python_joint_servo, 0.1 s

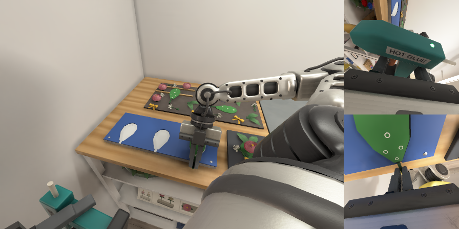R joints 102 98 -121 133 -73 75 91, 217 -275 892, -23 44 -87, -88 -48 -1, 6. L joints -3 21 -19 136 84 -69 -138, 265 -16 979, 0 -98 -17, 0 -17 98, 53. Torso joints 399. Base. Head -46 40. Camera 100 -61 1282, 54 -55 -64, -71 -70 0
right.servo_j([1.789, 1.711, -2.105, 2.320, -1.279, 1.309, 1.587])
right.gripper.move(0.006)
left.servo_j([-0.057, 0.363, -0.327, 2.370, 1.463, -1.202, -2.405])
left.gripper.move(0.053)
torso.move(0.399)
base.move(0.000, 0.000, 0.000)
head.move(-0.796, 0.700)

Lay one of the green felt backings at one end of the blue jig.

right.servo_j([1.782, 1.688, -2.108, 2.292, -1.254, 1.324, 1.586])
left.servo_j([-0.057, 0.364, -0.326, 2.371, 1.463, -1.202, -2.404])
left.gripper.move(0.051)
